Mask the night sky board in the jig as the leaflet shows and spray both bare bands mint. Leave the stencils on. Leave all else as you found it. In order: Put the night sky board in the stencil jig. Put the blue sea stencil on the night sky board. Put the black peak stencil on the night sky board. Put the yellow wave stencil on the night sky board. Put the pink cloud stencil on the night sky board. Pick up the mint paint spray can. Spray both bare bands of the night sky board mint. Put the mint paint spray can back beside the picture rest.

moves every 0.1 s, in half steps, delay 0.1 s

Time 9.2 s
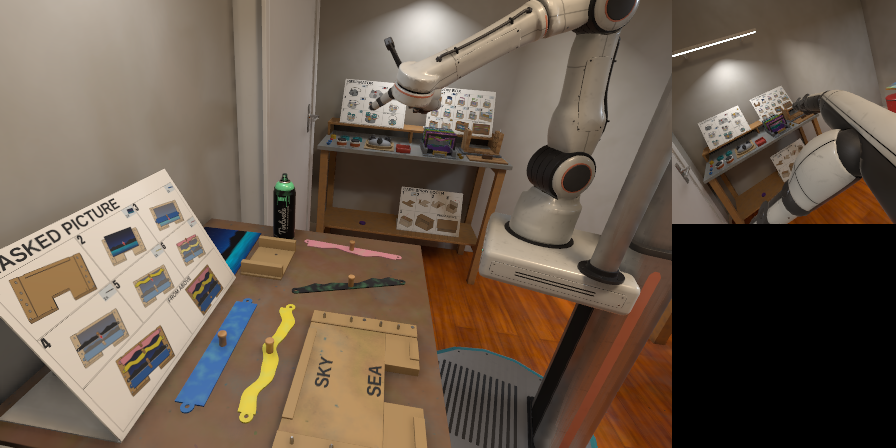C525 R549526528467543584584472547136t521484675i535685657m506698662r486557594l469556587e637468468

hold
Ri500504496
Ri500504497
hold
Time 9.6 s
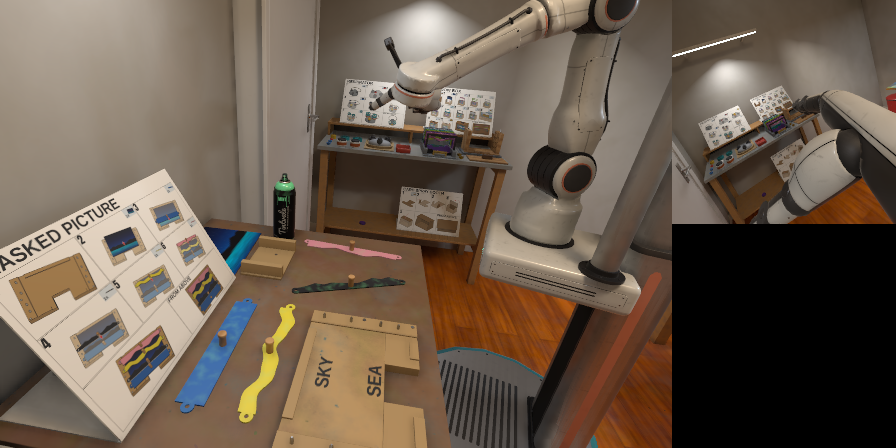C525 R548527529467543584584472547136t521484675i535685657m506698662r486557594l469556587e637468468

Ri500504496
Ri500504497
Ri499500500m500492505
Rm499489507
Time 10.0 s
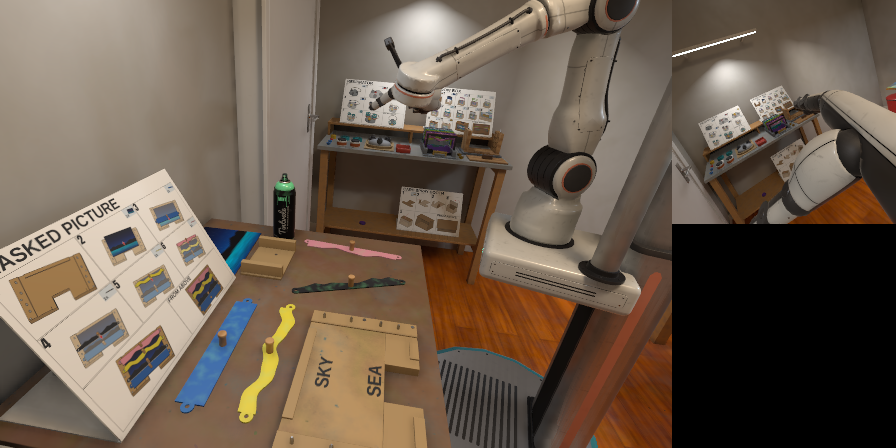C525 R548527529467543584584472547136t521484675i535689653m506698662r486557594l469556587e637468468

Ri500496503m499489507
Rm498488506
Ri500497502m497488506
Rm497488506
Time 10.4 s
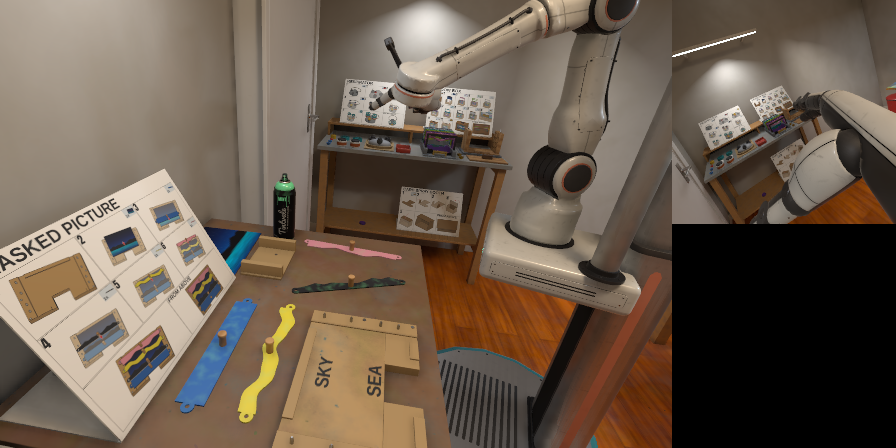C525 R548527529467543584584472547136t521484675i535685656m504682672r486557594l469556587e637468468

Rm500488505
Rm502488505
Rm502488504
Rm501488504
